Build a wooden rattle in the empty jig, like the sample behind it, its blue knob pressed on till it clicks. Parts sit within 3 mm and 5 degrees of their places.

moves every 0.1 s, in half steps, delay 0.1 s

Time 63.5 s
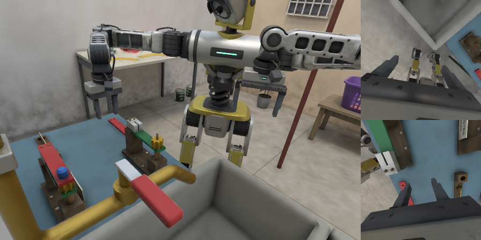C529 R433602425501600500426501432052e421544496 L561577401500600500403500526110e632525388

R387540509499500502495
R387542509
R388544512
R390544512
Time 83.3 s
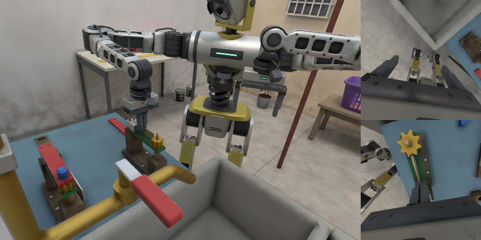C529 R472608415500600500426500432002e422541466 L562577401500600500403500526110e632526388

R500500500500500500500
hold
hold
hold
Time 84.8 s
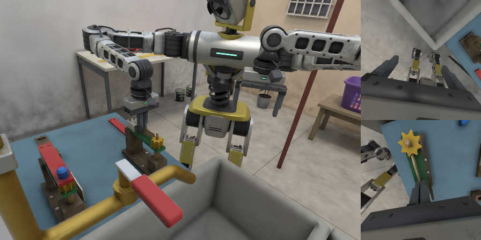C529 R472608415500600500426500432002e422542465 L561577401500600500403500526110e632526388

R500512500
R500516500
R500518500
R499516502
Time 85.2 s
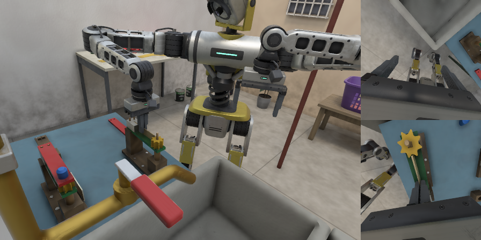C529 R472609415499600501426500432002e422542464 L562577401500600500403500526110e632526388

R497514501
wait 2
R496512503
R496508503
R496502503
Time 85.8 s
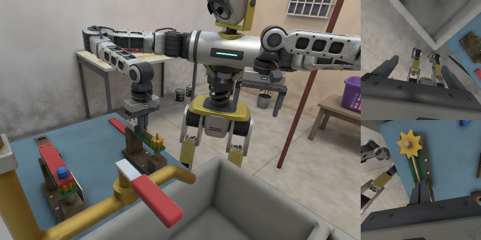C529 R472610415500600500426500432002e422542465 L562577401500600500403500526110e632526388

R499498502
R499496502500498500500
R499494502500496500500
R499500502500496500500
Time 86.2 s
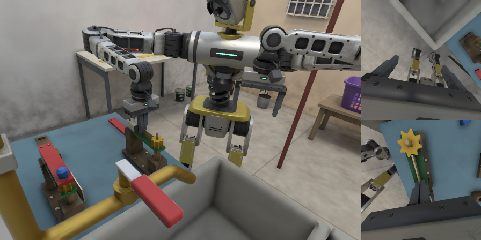C529 R472609415500600500427500431002e422542466 L561577401500600500403500526110e632526388

R502506501
R502510501
R500512500
R500512500
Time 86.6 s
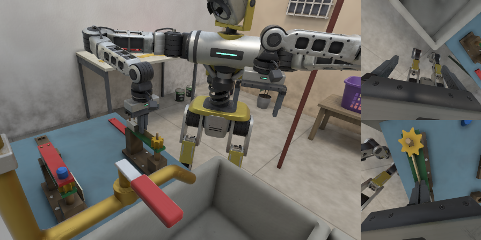C529 R472610416500600500428500431002e422542465 L562577401500600500403500526110e632526388

R500514500
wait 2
R500512500
R500506500
R500502500
R500496500
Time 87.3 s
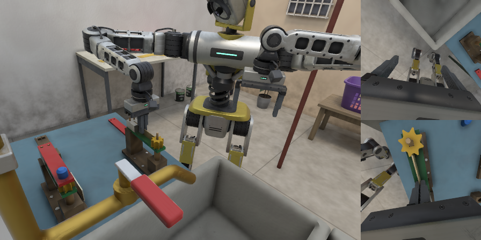C529 R472610416500600501428500431002e422542465 L561577401500600500403500526110e632526388

R498494499498502499500
R497496496500508500500
R499502497500508500500
R501508498
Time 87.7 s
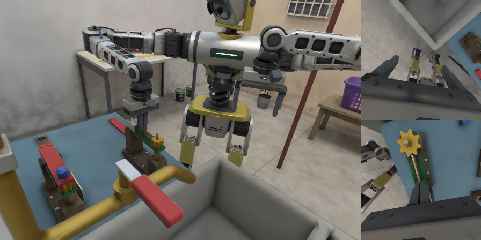C529 R472609415500600500425500434002e422542465 L561577401500600500403500526110e632526388

R500510500
R498512499
hold
R500514500
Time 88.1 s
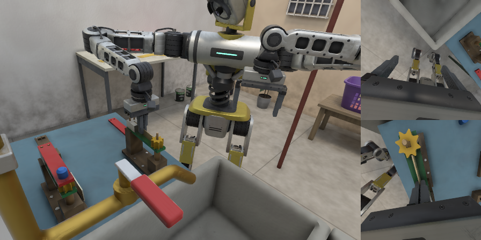C529 R472610415500600500425500434002e422542465 L562577401500600500403500526110e632526388

hold
hold
R500508500501500498523
R500502500
R498500499
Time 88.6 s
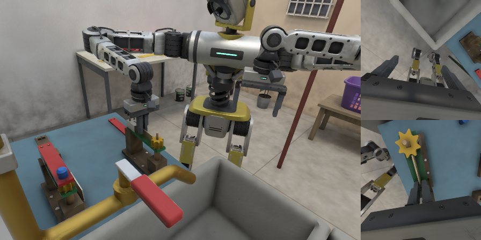C529 R472610415500600501425501434025e422543465 L561577401500600500403500526110e632526388

hold
hold
R500500500
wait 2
R500488500
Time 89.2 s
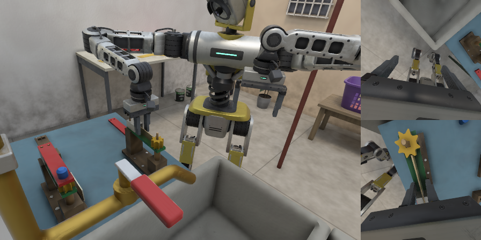C529 R472610415500600500425501434025e422543465 L561577401500600500403500526110e632526388

R496474503500500500507
R477452516
R455440534500500500516
R433456557
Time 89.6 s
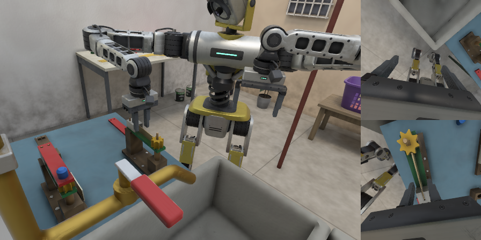C529 R469602417500600500425500434042e420541474 L562577401500600500403500526110e632526388

R422484576500498500509
R423518588
R434546588499500502507
R445566589501500503500e538528626
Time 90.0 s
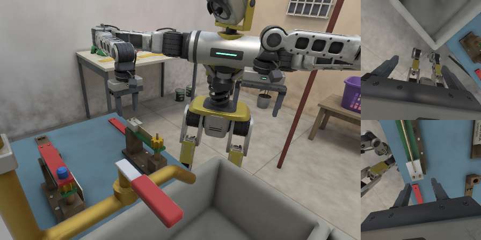C529 R453601434501600500426500433059e423546503 L561577401500600500403500526110e632526388

R455574587502498501507
R464576587
R469576589500500500506
R479570583e554496574
